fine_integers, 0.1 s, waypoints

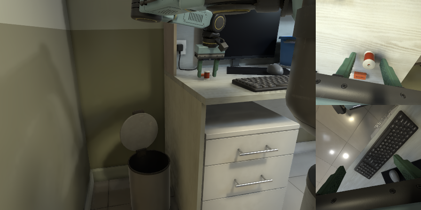R 456 4 969, 0 0 -100, 0 100 0, 110. L 495 393 703, 14 10 -99, -56 83 0, 55. Camera -392 173 871, 84 43 -32, 45 -89 -2
45576,432,96942,1,31413,5,11000,49522,39258,70327,-8685,28529,772,5533

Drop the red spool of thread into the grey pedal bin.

45565,415,96960,2,31414,3,11000,49522,39256,70399,-8706,28518,795,1533
